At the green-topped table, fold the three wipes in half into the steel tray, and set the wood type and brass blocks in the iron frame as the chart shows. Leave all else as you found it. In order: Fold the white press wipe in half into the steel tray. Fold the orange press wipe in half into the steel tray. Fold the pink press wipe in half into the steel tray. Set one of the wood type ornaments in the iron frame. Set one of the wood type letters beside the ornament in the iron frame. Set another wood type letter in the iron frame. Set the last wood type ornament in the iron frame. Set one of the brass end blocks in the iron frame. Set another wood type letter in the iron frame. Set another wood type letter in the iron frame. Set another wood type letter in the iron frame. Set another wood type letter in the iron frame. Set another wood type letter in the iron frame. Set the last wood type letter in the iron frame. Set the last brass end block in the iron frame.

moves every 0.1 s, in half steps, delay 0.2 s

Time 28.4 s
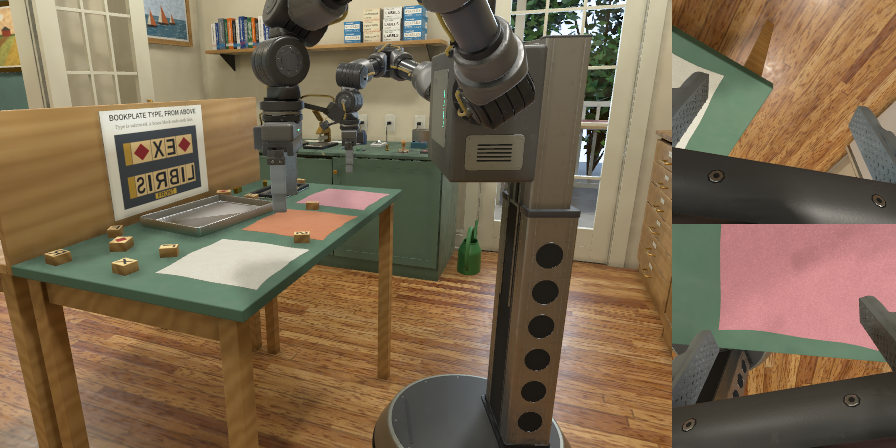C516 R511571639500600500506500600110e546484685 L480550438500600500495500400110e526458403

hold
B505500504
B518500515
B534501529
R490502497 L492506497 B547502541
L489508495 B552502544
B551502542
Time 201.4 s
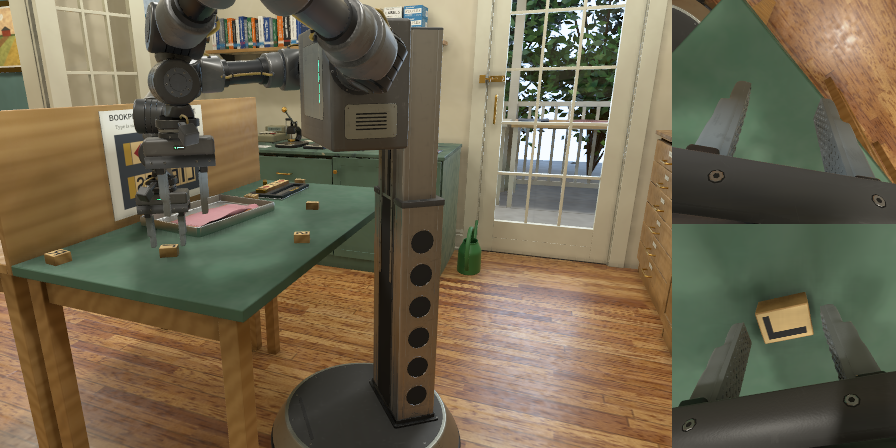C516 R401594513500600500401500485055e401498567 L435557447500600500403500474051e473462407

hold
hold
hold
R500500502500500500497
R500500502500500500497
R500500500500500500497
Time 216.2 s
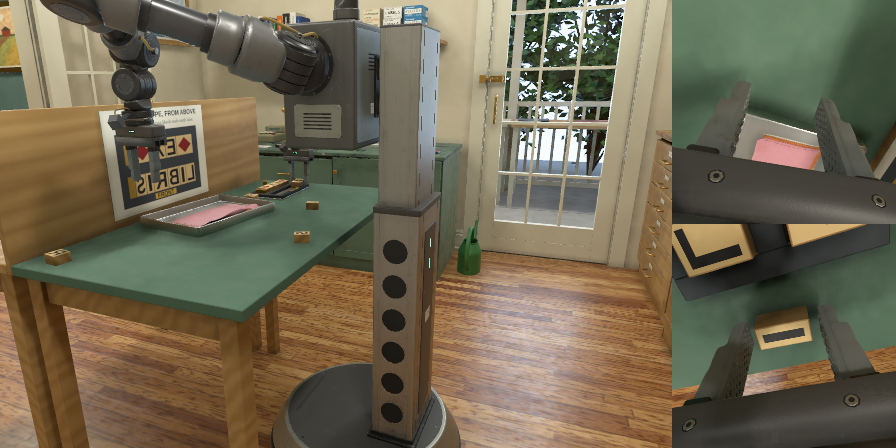C516 R463596715500600500409500541048e514493712 L388557524500600500409500541051e392462469

hold
R502500498500500500497
hold
R500500500500500500497
hold
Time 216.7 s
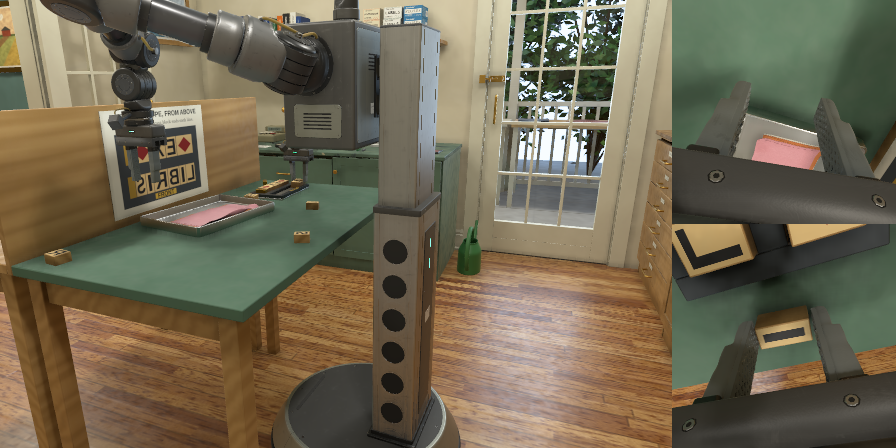C516 R463596715500600500409500541042e514493712 L388557524500600500409500541051e392462469

R500500500500500500497
hold
R500500500500500500497
R500500500500500500497
R500500500500500500497
R500500500500500500497
R500500500500500500497
R500500500500500500497
R500498500500500500497
R500490500500500500497
R500478500500500500497
R500464500500500500497
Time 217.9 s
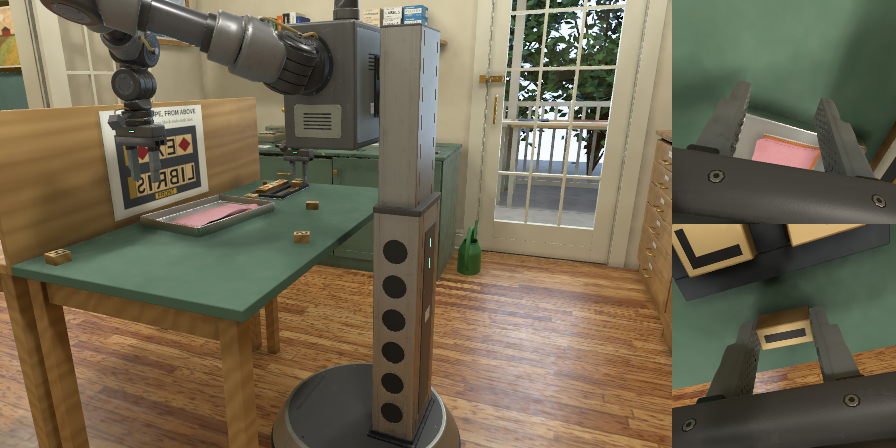C516 R463595715500600500409500541039e514493712 L388557524500600500409500541051e392462469

R500456498500500500497
R498454486500500500497
R498458472500498500497
R495472450
R491488435500496500500
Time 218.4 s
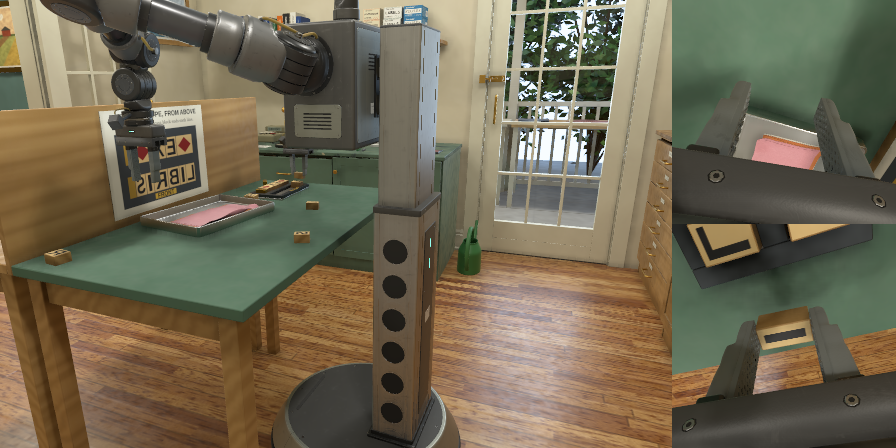C516 R462586714500600500409500541039e517489712 L388557524500600500409500541051e392462469

R490498425500494500500
R490500425
R491504433500496500500e473496496
R490506443
R490510459
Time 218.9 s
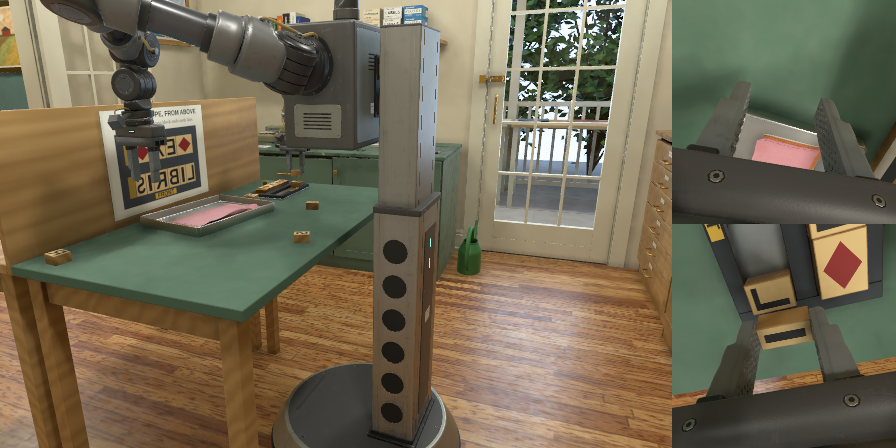C516 R460584698500600501407499538039e512488712 L388557524500600500409500541051e392462469

R493510475
hold
R500502498498500500500
hold
R502500500500500500497
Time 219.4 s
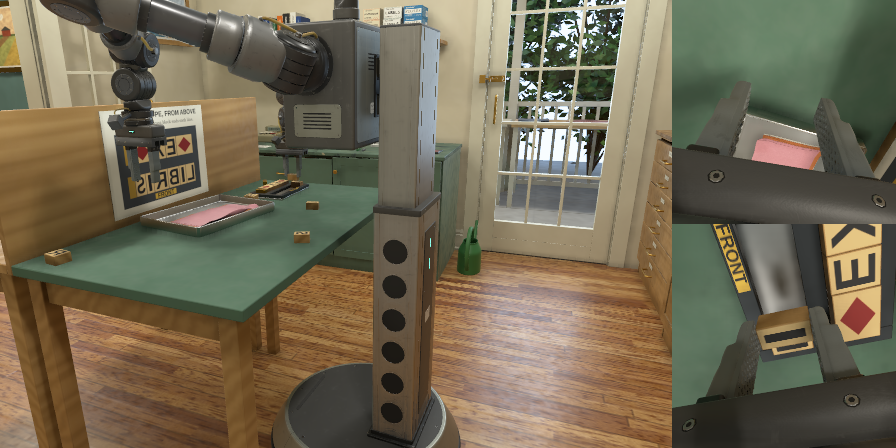C516 R459586690500600501407500537039e508489711 L388557524500600500409500541051e392462469

R500500500500498500497
hold
R500500500500500500497
R502500500500500500497
hold
